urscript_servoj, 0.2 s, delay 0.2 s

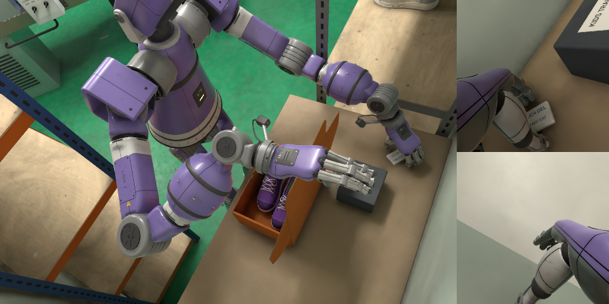R joints 67 54 -45 127 10 -64 65, 544 -172 456, 78 10 -61, 61 0 79, 96, tips 16 -12 123, 21 106 124, 4 106 125, -12 107 122. L joints 53 11 -24 46 34 -50 -24, 620 160 16, 4 7 -100, -89 46 0, 64, tips 15 -7 125, 21 -86 125, 4 -86 125, -12 -87 122. Torso joints 536. Base. Camera 599 -433 1063, -41 32 -85, 85 48 -23
servoj([1.1646, 0.9342, -0.7909, 2.2091, 0.1790, -1.1084, 1.1259]) # right
rq_move(0) # right
set_thumb([0.016, -0.012, 0.123]) # right
set_index([0.021, 0.106, 0.124]) # right
set_middle([0.004, 0.106, 0.125]) # right
set_ring([-0.012, 0.107, 0.122]) # right
servoj([0.9166, 0.1887, -0.4166, 0.8014, 0.5861, -0.8702, -0.4181]) # left
rq_move(85) # left
set_thumb([0.015, -0.007, 0.125]) # left
set_index([0.021, -0.086, 0.125]) # left
set_middle([0.004, -0.086, 0.125]) # left
set_ring([-0.012, -0.087, 0.122]) # left
set_torso([0.536])
set_base([0.000, 0.000, 0.0000])

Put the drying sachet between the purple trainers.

set_thumb([0.015, -0.011, 0.123]) # right
set_index([0.021, 0.105, 0.124]) # right
set_middle([0.004, 0.107, 0.126]) # right
set_ring([-0.012, 0.106, 0.122]) # right
servoj([0.9157, 0.1879, -0.4162, 0.7994, 0.5849, -0.8666, -0.4175]) # left
rq_move(100) # left
set_thumb([0.015, -0.011, 0.125]) # left
set_index([0.021, -0.082, 0.125]) # left
set_middle([0.004, -0.082, 0.125]) # left
set_ring([-0.012, -0.083, 0.122]) # left
